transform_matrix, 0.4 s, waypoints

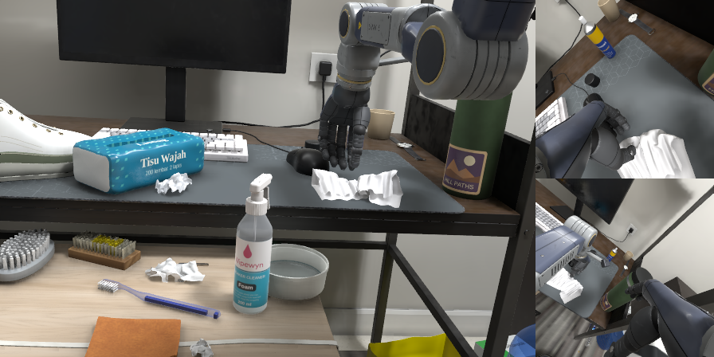R 357 60 1042, 0 0 -100, 100 0 0, 96, tips 15 -12 123, 21 106 124, 4 106 125, -13 107 122, -28 104 102. L 518 239 796, -37 0 -93, -93 0 37, 27, tips 15 -26 124, 21 -68 126, 4 -67 125, -13 -68 121, -28 -70 110. Camera -355 476 1029, 95 -10 -30, -8 -99 7
right matrix: 0.000 1.000 -0.003 0.357 1.000 0.000 -0.002 0.060 -0.002 -0.003 -1.000 1.042; gripper: 0.096; thumb: 0.015 -0.012 0.123; index: 0.021 0.106 0.124; middle: 0.004 0.106 0.125; ring: -0.013 0.107 0.122; little: -0.028 0.104 0.102
left matrix: -0.002 -0.929 -0.369 0.518 -1.000 0.002 0.001 0.239 0.000 0.369 -0.929 0.796; gripper: 0.027; thumb: 0.015 -0.026 0.124; index: 0.021 -0.068 0.126; middle: 0.004 -0.067 0.125; ring: -0.013 -0.068 0.121; little: -0.028 -0.070 0.110

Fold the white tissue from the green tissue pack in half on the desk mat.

right matrix: 0.000 1.000 -0.002 0.357 1.000 0.000 -0.001 0.060 -0.001 -0.002 -1.000 1.042
left matrix: -0.003 -1.000 -0.002 0.471 -1.000 0.003 0.005 0.333 -0.005 0.002 -1.000 0.880; little: -0.028 -0.069 0.109
